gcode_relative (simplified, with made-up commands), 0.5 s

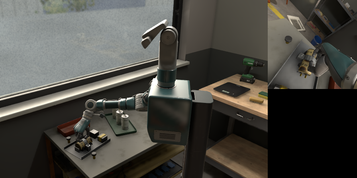R 539 -307 874, 0 -1 -100, 47 88 -1, 8, tips 18 30 107, 18 62 108, 6 44 68, -10 40 61, -21 40 55. Base. Camera 31 973 1800, 14 -91 -39, -99 -16 1

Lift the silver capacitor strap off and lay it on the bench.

G91 G1 X-2.4 Y0.2 Z22.4 A0.0 B0.0 C0.0 S0.0
M100 (middle) 0.0 0.1 -3.8
M100 (ring) 0.1 0.5 -1.4
M100 (little) -0.3 1.5 -3.5
